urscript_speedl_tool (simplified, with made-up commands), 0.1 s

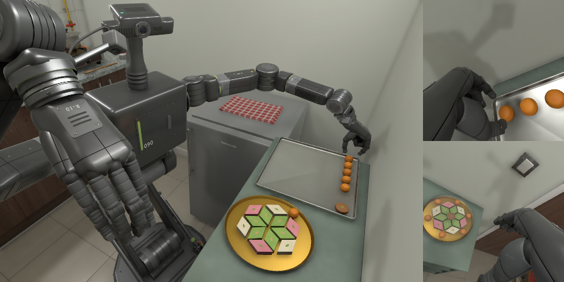R -120 257 236, 0 100 0, 75 0 -66, 96, tips 15 -12 123, 21 106 124, 4 106 125, -13 107 122, -28 104 102. L 571 595 802, 1 100 0, -96 0 26, 23, tips 14 -20 124, 15 -74 125, 6 -43 74, -10 -40 65, -22 -39 59. Base. Camera 655, 1 57 82, 100 -2 0

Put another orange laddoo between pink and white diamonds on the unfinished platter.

right: speedl(in_tool([0.000, 0.000, 0.000, 0.00, 0.00, 0.00]), a=5)
right: rq_move(0)
right: set_thumb([0.000, 0.000, 0.000])
right: set_index([0.000, 0.000, 0.000])
right: set_middle([0.000, 0.000, 0.000])
right: set_ring([0.000, 0.000, 0.000])
right: set_little([0.000, 0.000, 0.000])
left: speedl(in_tool([0.000, -0.002, 0.075, 0.00, 0.00, 0.00]), a=5)
left: rq_move(192)
left: set_thumb([0.000, 0.000, 0.000])
left: set_index([0.000, 0.000, 0.000])
left: set_middle([0.000, 0.000, 0.000])
left: set_ring([0.000, 0.000, 0.000])
left: set_little([0.000, 0.000, 0.000])
set_base([0.000, 0.000, 0.00])
